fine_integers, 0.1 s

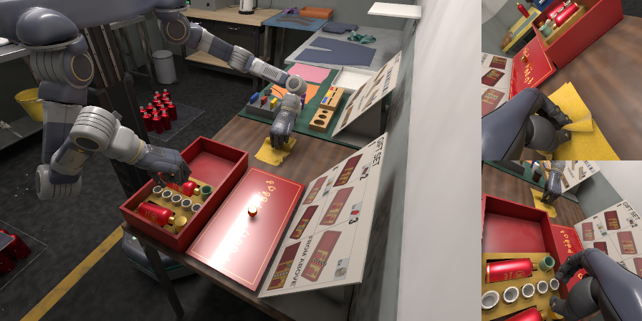R 378 -231 149, 0 0 -100, 65 76 0, 27, tips 15 26 124, 23 68 125, 7 68 125, -10 40 66, -21 39 59. L 509 211 16, 0 0 -100, 2 100 0, 0, tips 14 -36 125, 25 -50 126, 3 -50 126, -10 -40 60, -21 -39 54. Base. Camera 759 -550 631, -35 66 -66, 88 47 0
37767,-23081,14875,-10804,-29487,-62,2716,1544,2581,12390,2332,6757,12527,668,6837,12524,-977,3999,6633,-2096,3944,5931,50872,21079,1566,302,31395,60,0,1409,-3611,12535,2477,-4970,12555,286,-4989,12556,-965,-3992,5997,-2077,-3913,5401,0,0,0

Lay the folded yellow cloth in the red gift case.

37821,-23054,14860,-10803,-29483,-53,2716,1500,2560,12425,2331,6825,12560,595,6830,12469,-979,4000,6629,-2154,3951,5883,50864,21127,2488,303,31418,49,0,1788,-6391,11455,1981,-3792,12083,514,-3813,11918,-974,-4005,5869,-2054,-3959,5259,-7,1,-2
